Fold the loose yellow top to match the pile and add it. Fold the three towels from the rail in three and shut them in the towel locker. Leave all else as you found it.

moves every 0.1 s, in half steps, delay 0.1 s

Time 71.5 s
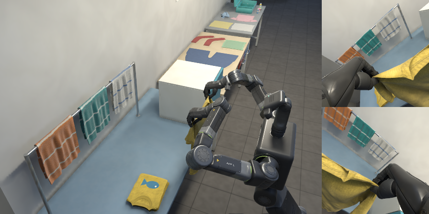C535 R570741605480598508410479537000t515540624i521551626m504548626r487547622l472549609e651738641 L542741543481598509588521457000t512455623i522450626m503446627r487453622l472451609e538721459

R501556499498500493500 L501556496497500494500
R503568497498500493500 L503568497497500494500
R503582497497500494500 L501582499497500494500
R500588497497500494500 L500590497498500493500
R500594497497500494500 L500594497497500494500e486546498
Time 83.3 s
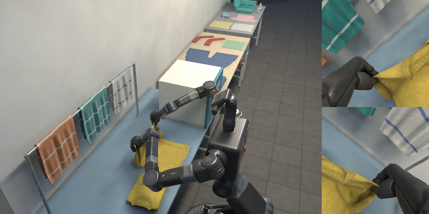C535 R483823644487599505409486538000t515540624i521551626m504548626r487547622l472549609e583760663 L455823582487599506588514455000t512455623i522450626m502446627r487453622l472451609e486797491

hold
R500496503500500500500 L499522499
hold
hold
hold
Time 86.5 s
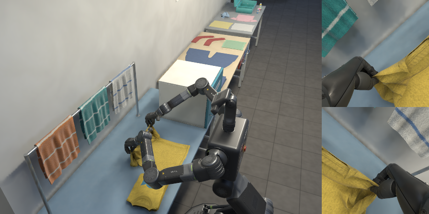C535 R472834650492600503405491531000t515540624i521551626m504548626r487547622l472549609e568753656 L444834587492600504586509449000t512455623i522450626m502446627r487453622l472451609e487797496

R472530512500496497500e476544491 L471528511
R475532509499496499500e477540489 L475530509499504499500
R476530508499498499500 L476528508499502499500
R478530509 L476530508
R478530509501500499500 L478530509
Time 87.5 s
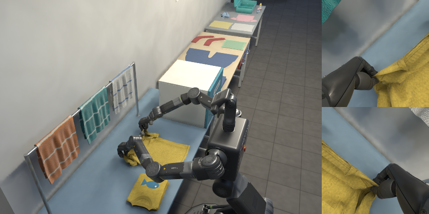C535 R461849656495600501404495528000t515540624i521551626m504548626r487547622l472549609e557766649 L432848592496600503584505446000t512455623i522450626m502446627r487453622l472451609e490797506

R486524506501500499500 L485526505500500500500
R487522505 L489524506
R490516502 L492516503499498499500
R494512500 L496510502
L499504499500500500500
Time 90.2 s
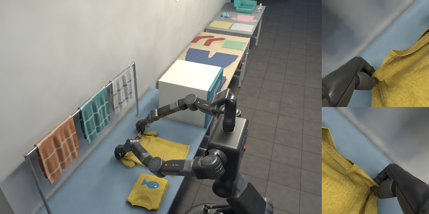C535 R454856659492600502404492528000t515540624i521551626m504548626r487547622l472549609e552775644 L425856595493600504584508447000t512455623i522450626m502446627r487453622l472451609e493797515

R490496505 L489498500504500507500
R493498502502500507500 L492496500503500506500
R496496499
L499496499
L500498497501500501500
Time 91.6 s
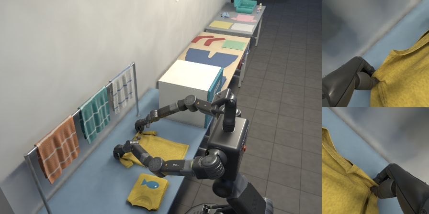C535 R451856660487599504405486528000t515540624i521551626m504548626r487547622l472549609e551776643 L423856596488599508584514447000t512455623i522450626m502446627r487453622l472451609e493798515

hold
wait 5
Rt505537479i497478489m501491494r500504500l500503500 Lt508467480i497521489m503513492r500497500l500497500
Rt502514493i499498498m500505498r500512501l499510501 Lt505490494i499500499m502500497r500492500l499488501
Rt500490499i499513499m498517499r500523502l499517501 Lt503515501i499486500m501489498r499481501l499481501
Rt498483500i499517500m497518500r500516500l500517500 Lt504522502i499481501m499488498r500480501l500481500
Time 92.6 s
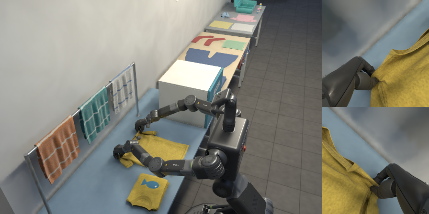C535 R452856660487599504405486528000t517541624i522553626m507551626r487551622l472553610e551776643 L423856596488599508584514447000t511454623i522450625m505444627r487449622l472447610e493798515

Rt499479502i499517499m498516501 Lt505525502i499481499m499487498r501487500l501489499
Rt499489501i500509500m500507500r500504498l501507499 Lt501513501i500491499m500493500l501495499
Rt500498501i500502500m500502500 Lt500503500i500498499m500498500
Rt500501500i500498500m500499500r500502500
Lt500498500
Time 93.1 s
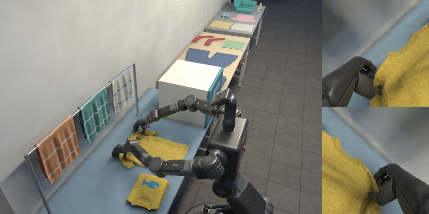C535 R452856660487599504405486528033t515523624i521571625m504570625r487569621l472572609e551776643 L423856596488599508584514447033t515478624i521429625m504430625r488431622l472429609e493798515

Ri500499500
R501496496 Lt500497499i500499500r500502500l500503500
Lt500492499i500502500m500501500r500504500l500504500
R501494496 Lt501487497i500505499m500503499
Lt501486496i500507499m500503499
L500496497t499507501i500499501m500499501r500499500l500499500
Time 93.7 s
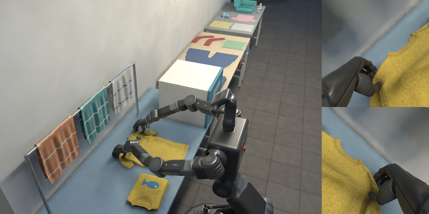C535 R451855660487599504405486528030t515524624i521569626m504569625r487570622l472572609e551776643 L423856596488599508584514447018t516466622i521433624m504432624r488434622l472432609e493798515

Lt499512503m500498501r500496500l500496500
R503496497
L501496499
R501494499
R500494497 L501494499
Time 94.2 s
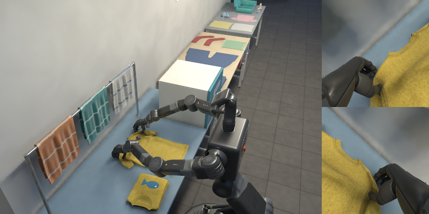C535 R452855660487599504405486528030t515524624i521569626m504569625r487570622l472572609e551776643 L422855596488599508584514447029t515475625i521431626m504431625r488431622l472428609e493797515

R500492497 L500492497
R500488497501500501500 L499488499503500503500
R499478499502500504500 L497480497503500506500
R497470500502500507500 L497470497503500506500
R497460500502500507500 L496460496503500506500
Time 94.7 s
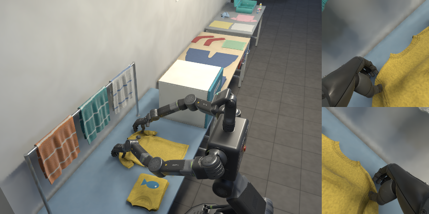C535 R451852661484599504405484528030t515524624i521569626m504569625r487570622l472572609e552774644 L422852596486599509583517447030t515476625i521431626m504431625r488430622l472428609e492797514

R500454500503500506500 L497454494
R507448498 L504450490502502504500
R513444495500500503500 L509444484501504501500e479486461
R520436491 L518436478501506501500e476484450
R527428489501500501500 L523428470501506501500
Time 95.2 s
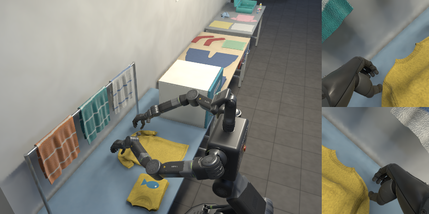C535 R451842661481598505406481528030t515524624i521569626m504569625r487570622l472572609e555768647 L422842595484598511582520446030t515476625i521431626m504431625r488430622l472428609e489796508

R531424488501500501500e535444524 L529426467501506501500
R532426486 L530426465500506500500
R528436488 L526436469500504500500
R522450491 L522450477
R514468494500500500500 L512470484500502500500
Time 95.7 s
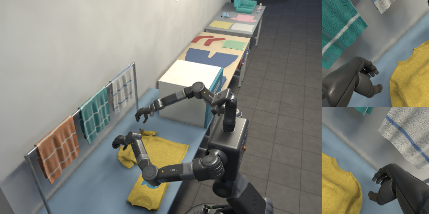C535 R458825659480598506406480528030t515524624i521569626m504569625r487570622l472572609e563756653 L428826588483598512579521443030t515476625i521431626m504431625r488430622l472428609e485792495

L507484493
R503494497
hold
L501498499
hold
R500494489494502503500
R491490472482504508500e497498497
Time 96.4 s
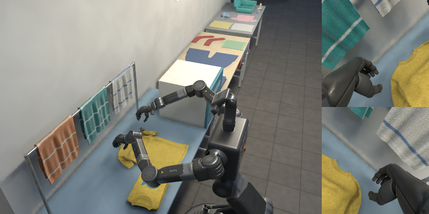C535 R459823658480598506406480528030t515524624i521569626m504569625r487570622l472572609e566754655 L429823587483598512579521442030t515476625i521431626m504431625r488430622l472428609e484791493

R480482445462508514500e491496495
R469470422444512519500e488494492
R463452402424516525500e488492492
R458434390408522528500e487490491
R455410387393526529500e488492492
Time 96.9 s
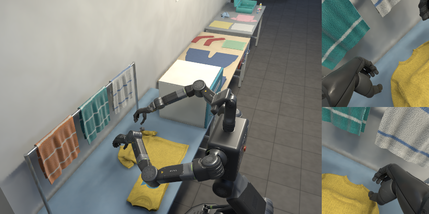C535 R452816641466588468412482545030t515524624i521569626m504569625r487570622l472572609e564752653 L429823587483598512579521442030t515476625i521431626m504431625r488430622l472428609e484791493

R456392392381528528500e486492489 Le500502503
R459376406369530525500e486490489
R464366428362532524500e486488489
R469362451356532522500e486490489
R477372481359530519500e486492489 Le501500501
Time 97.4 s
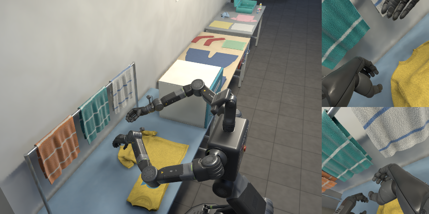C535 R441789619440524423426519564030t515524624i521569626m504569625r487570622l472572609e561749651 L429823587483598512579521442030t515476625i521431626m504431625r488430622l472428609e484791493

R482384505362528519500e487492488 Le500498503
R489406526372526517500e487494488
R496424540383526516500e488492489
R501446542399522515500e488492489
R506462541413520514500e490494490
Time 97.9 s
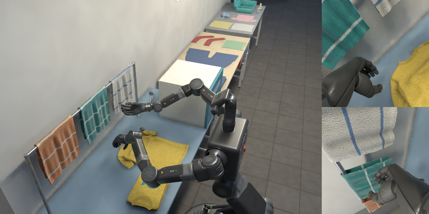C535 R436761622428442462431566530030t515524624i521569626m504569625r487570622l472572609e558747648 L429823587483598512579520442030t515476625i521431626m504431625r488430622l472428609e484791493

R508480535431516512500e491498492
R507486528448512509500e496500496
R505492515470508505500e496500496
R504492507487504502500e496496496
hold
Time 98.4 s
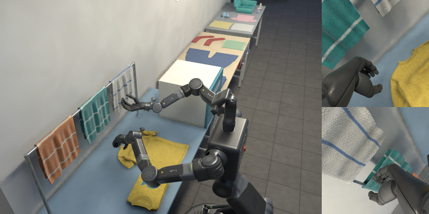C535 R437754632432427507427569502030t515524624i521569626m504569625r487570622l472572609e557745647 L429823587483598512579521442030t515476625i521431626m504431625r488430622l472428609e484791493

hold
hold
R501500499500500500500
Re500518506
R501498496e505542515 Le500498503
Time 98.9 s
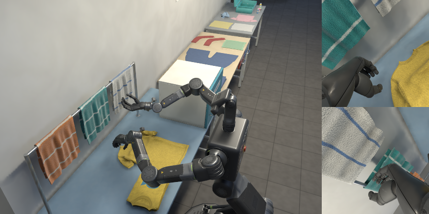C535 R437755632431428508427569501030t515524624i521569626m504569625r487570622l472572609e557745647 L429823587483598512579521442030t515476625i521431626m504431625r488430622l472428609e484791493

Re508566521
Re511576521
Re508578515
R503496500e507574510
Re509574505
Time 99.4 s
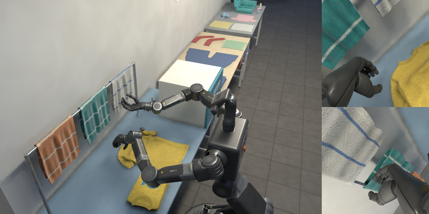C535 R437755632431428509428569501030t515524624i521569626m504569625r487570622l472572609e559762651 L429823587483598512579521442030t515476625i521431626m504431625r488430622l472428609e484791493

Re506574500
Re503574494
Re501570490
Re501568487
Re497566483
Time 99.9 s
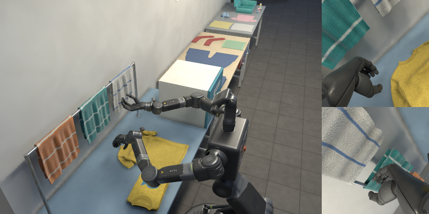C535 R437755632431428509428569501030t515524624i521569626m504569625r487570622l472572609e560775651 L429823587483598512579521442030t515476625i521431626m504431625r488430622l472428609e484791493

Re495564479
Re494562475
Re496560472
Re492556468
Re492554465
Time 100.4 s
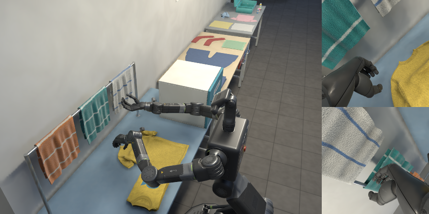C535 R437755632431428509428569501030t515524624i521569626m504569625r487570622l472572609e560790646 L429823587483598512579521442030t515476625i521431626m504431625r488430622l472428609e484791493

Re490552464
Re489548462
Re490538466
hold
hold
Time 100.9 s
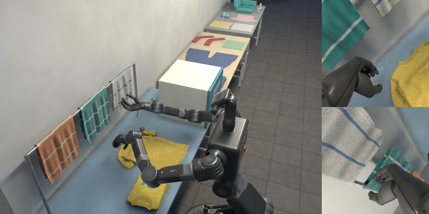C535 R437755632431428508427569501030t515524624i521569626m504569625r487570622l472572609e558801638 L429823587483598512579521442030t515476625i521431626m504431625r488430622l472428609e484791493

hold
R504502501494500500500
R504506501489500498500 L501498499
R506510503481500496500 L500498497500502500500
R507512504476502497500 L500498494500504500500
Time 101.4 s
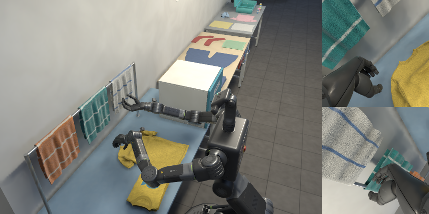C535 R437756633431429513428570497030t515524624i521569626m504569625r487570622l472572609e558803637 L429823587483598512579521442030t515476625i521431626m504431625r488430622l472428609e484791493

R509518505469502495500
R510520504466502495500e498524476 L500496494500504500500
R510522504464502494500e498524476 L500496494500504500500
R511522502464502494500 L501496493500504500500
R511522502464502494500 L501498493501504499500
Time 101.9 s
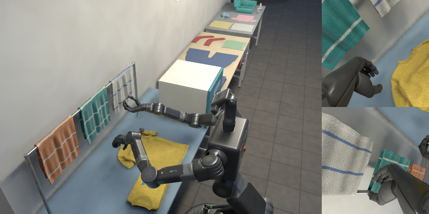C535 R439761635428437531431570481030t515524624i521569626m504569625r487570622l472572609e558807633 L429823586484598512577520440030t515476625i521431626m504431625r488430622l472428609e484791491

R511520500464502494500 L501498493500504500500
R511520500466502493500 L500498492500504500500
R511520500466502493500 L501498493499504499500
R513522501464502494500 L501498493499504499500
R514520500464502494500 L501496493500504500500
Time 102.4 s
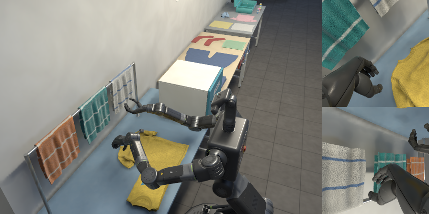C535 R441768636426453548435565462030t515524624i521569626m504569625r487570622l472572609e558811629 L428823584485598512575519437030t515476625i521431626m504431625r488430622l472428609e483791490

R514520500464502494500 L503496491500504500500
R513520498464502494500e495516476 L503498491500504500500
R513520495464502494500e495516476 L501498490500504500500
R514520497466504495500t500501500l500499500e498508487 L501498490500504500500
R514518497466504495500e501504496 L501496490500504500500
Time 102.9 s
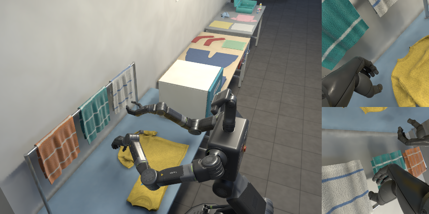C535 R444774636425475561437553443030t515524624i521569626m504569625r487570622l472572609e557815624 L428823582486598513573519434030t515476625i521431626m504431625r488430622l472428609e483790487

R514520497466502493500e504500504 L503498491500504500500
R515520495464502494500e505498510 L503498491500504500500
R517520497464502494500 L501498490499504499500
R517522497464502494500 L501496490499504499500
R517520497464502494500 L501496490500504500500
